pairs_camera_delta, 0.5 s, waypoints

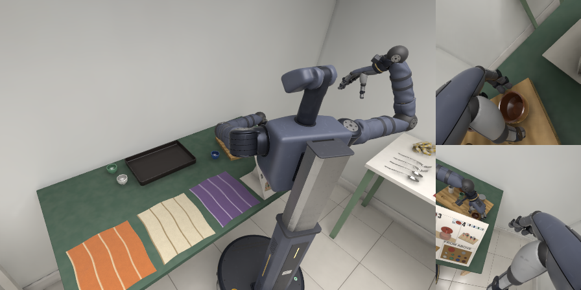R 628 -253 1152, -18 84 51, -47 -53 71, 96, tips 15 -12 123, 21 106 124, 4 106 125, -13 107 122, -28 104 102. L 330 -20 1598, -8 80 59, -88 22 -43, 69, tips 15 -5 124, 24 -89 126, 6 -88 125, -10 -40 65, -21 -39 59. Base. Camera 1760, 7 -80 -59

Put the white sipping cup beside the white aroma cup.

R: position x=+0 y=+1 z=-1 rotation rx=-0.2 ry=+0.3 rz=+0.2 thumb thumb_x=+0 thumb_y=+0 thumb_z=+0 index index_x=+0 index_y=+0 index_z=+0 | L: position x=-6 y=-41 z=-30 grip=-1 thumb thumb_x=+0 thumb_y=+0 thumb_z=+0 index index_x=+0 index_y=+0 index_z=+0 middle middle_x=+0 middle_y=+0 middle_z=+0 ring ring_x=+0 ring_y=+0 ring_z=+1 little little_x=+0 little_y=+0 little_z=+0 | base forward=+0 left=+0 turn_left=+0.0
